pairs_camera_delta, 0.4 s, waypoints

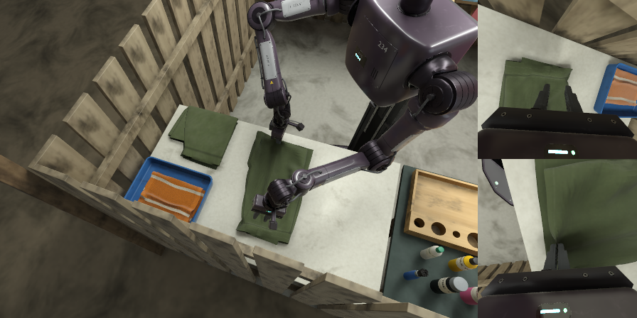R 183 -86 1339, 6 52 85, -37 80 -47, 3. L 81 215 1081, -24 54 81, -96 -28 -9, 30. Base. Camera 1211, -9 -45 -89

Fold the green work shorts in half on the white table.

R: position x=+0 y=+1 z=+4 rotation rx=+0.1 ry=+0.5 rz=+0.1 grip=+2 | L: position x=+0 y=+0 z=+0 | base forward=+0 left=+0 turn_left=+0.0
